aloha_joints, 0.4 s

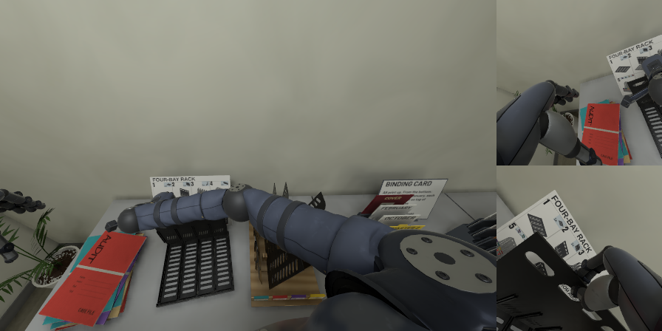R joints 64 -14 -92 53 19 -89 83, 599 85 1056, 10 -30 -95, 97 -20 16, 0, tips 15 42 123, 24 53 125, 6 53 125, -10 43 56, -22 42 51. L joints 48 65 -22 127 65 -98 43, 470 310 1328, 0 0 -100, -100 0 0, 96, tips 15 12 123, 21 -106 124, 4 -106 125, -12 -107 122, -28 -104 102. Torso joints 938. Base. Head -26 43. Camera 125 -36 1655, 66 -32 -68, -43 -90 0
[0.844, 1.129, -0.387, 2.214, 1.127, -1.702, 0.744, 1.00, 0.015, 0.012, 0.123, 0.021, -0.106, 0.124, 0.004, -0.106, 0.125, -0.012, -0.107, 0.122, -0.028, -0.104, 0.102, 1.111, -0.242, -1.602, 0.924, 0.323, -1.548, 1.448, 0.00, 0.015, 0.042, 0.123, 0.024, 0.053, 0.125, 0.006, 0.053, 0.125, -0.010, 0.043, 0.056, -0.022, 0.042, 0.051, 0.938, 0.000, 0.000, 0.000, -0.449, 0.752]

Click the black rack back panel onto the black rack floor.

[0.844, 1.130, -0.386, 2.216, 1.128, -1.701, 0.745, 1.00, 0.015, 0.012, 0.123, 0.021, -0.106, 0.124, 0.004, -0.106, 0.125, -0.012, -0.107, 0.122, -0.028, -0.104, 0.102, 1.105, -0.256, -1.610, 0.901, 0.315, -1.545, 1.446, 0.00, 0.020, 0.081, 0.098, 0.018, 0.032, 0.114, 0.004, 0.031, 0.111, -0.010, 0.043, 0.056, -0.022, 0.042, 0.051, 0.938, 0.000, 0.000, 0.000, -0.448, 0.752]
